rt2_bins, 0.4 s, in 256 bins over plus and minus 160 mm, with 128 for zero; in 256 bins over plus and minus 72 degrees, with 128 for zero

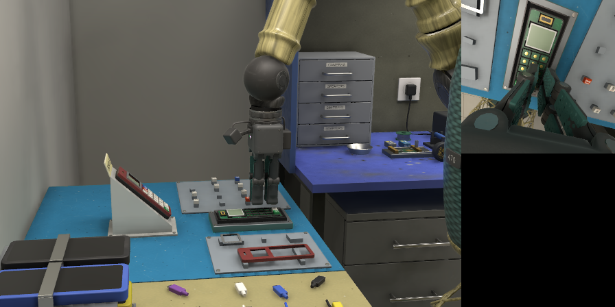R 555 -69 51, 1 0 -100, 4 -100 0, 11. Camera 754 1124 440, -11 -96 -25, -99 11 0

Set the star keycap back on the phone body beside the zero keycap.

0 127 128 121 128 128 127 235
